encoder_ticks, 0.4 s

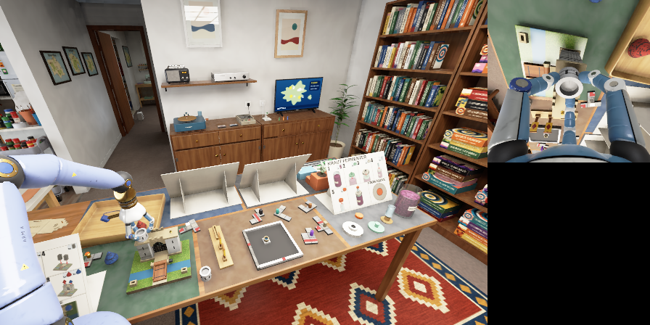R joints -24 36 -43 107 33 50 -13, 494 -53 163, 0 0 -100, 93 -37 0, 38, tips 0 -24 146, 22 13 147, -25 18 147. Torso joints 580. Base. Camera -208 -302 801, 85 -24 -47, -29 -96 -2
1771,2461,1557,3267,2419,2615,1895,38,0,-24,146,22,13,147,-25,18,147,580,0,0,2048

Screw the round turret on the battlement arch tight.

1691,2513,1434,3270,2519,2663,2415,23,0,-15,142,5,5,140,-15,7,142,581,0,0,2048
